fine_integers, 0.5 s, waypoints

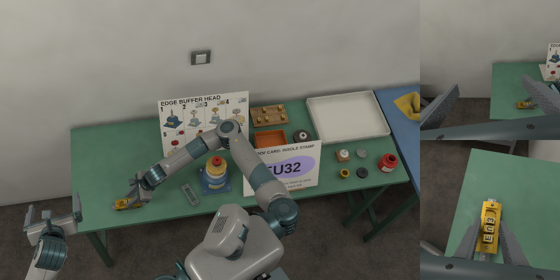R 570 156 59, 20 49 -85, 93 -38 0, 36. L 466 404 576, 79 -21 -58, -25 -97 2, 128. Base. Camera -194 318 1878, 40 -30 -87, -54 -84 4
57028,15597,5901,-22854,-15374,-6616,3598,46564,40399,57568,26605,-3244,13752,12800,0,0,0

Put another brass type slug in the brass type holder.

57252,11366,16431,-22737,-15227,-6706,3592,46541,40403,57572,26608,-3255,13774,12800,-3,-1,-2
